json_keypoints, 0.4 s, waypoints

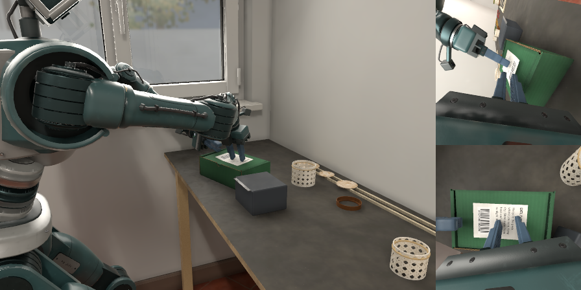R 594 71 87, 33 14 -93, 41 -91 0, 29. L 576 173 100, 17 -95 -28, -5 27 -96, 10. Base. Camera -21 -832 454, 49 82 -29, 86 -52 -2
{"right": {"points": [554.9, 53.4, 198.7, 583.8, 92.8, 86.5, 604.0, 48.4, 86.6]}, "left": {"points": [556.1, 286.5, 133.4, 575.3, 177.1, 85.5, 576.7, 168.8, 114.8]}, "base": [0.0, 0.0, 0.000]}

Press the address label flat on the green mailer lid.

{"right": {"points": [550.5, 83.0, 213.8, 578.3, 122.7, 101.3, 598.4, 78.1, 101.2]}, "left": {"points": [505.3, 297.9, 159.6, 523.9, 191.1, 102.3, 526.2, 177.4, 150.8]}, "base": [0.2, -0.1, 0.000]}
